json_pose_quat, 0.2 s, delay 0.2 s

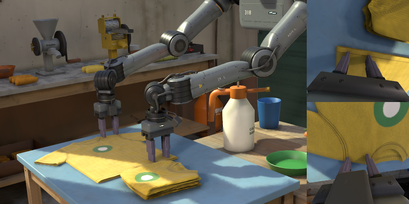R 648 -238 803, 1 0 -100, 100 8 1, 44. L 623 96 802, 0 0 -100, 100 7 0, 46. Base. Camera 1320 1324 1337, -47 -85 -24, -86 50 -6
{"right": {"position": [0.648, -0.238, 0.803], "rotation": [0.002, 0.679, 0.734, 0.003], "gripper": 0.044}, "left": {"position": [0.623, 0.096, 0.802], "rotation": [0.001, 0.682, 0.732, 0.001], "gripper": 0.046}, "base": [0.000, 0.000, 0.000]}

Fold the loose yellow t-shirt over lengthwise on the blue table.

{"right": {"position": [0.648, -0.238, 0.800]}, "left": {"position": [0.623, 0.096, 0.798]}}
